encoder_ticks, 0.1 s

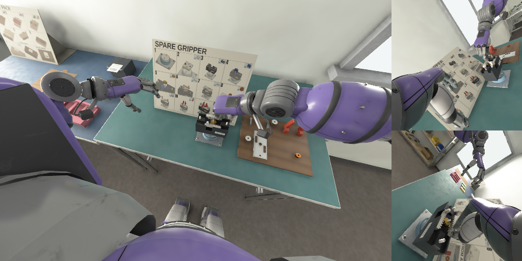R joints 85 44 -97 118 58 -36 -10, 394 1 986, 33 7 -94, 2 100 8, 0, tips 15 39 124, 16 56 125, 7 45 63, -10 43 56. L joints -12 47 25 126 83 -58 -33, 355 274 1027, 26 -23 -94, -71 61 -35, 74, tips 15 -2 125, 21 -91 126, 4 -92 125, -13 -92 122. Torso joints 524. Base. Head 15 61. Camera 85 17 1402, 47 13 -87, 26 -97 0
3011,2544,947,3396,2710,1640,1932,0,15,39,124,16,56,125,7,45,63,-10,43,56,1909,2584,2331,3483,2995,1392,1678,74,15,-2,125,21,-91,126,4,-92,125,-13,-92,122,524,0,0,2048,2218,2742

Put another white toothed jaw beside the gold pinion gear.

3006,2541,945,3392,2706,1643,1931,0,16,51,120,18,44,121,6,45,64,-10,43,56,1909,2584,2331,3484,2995,1392,1679,74,15,-2,125,21,-92,126,4,-92,125,-13,-92,122,524,0,0,2048,2218,2742
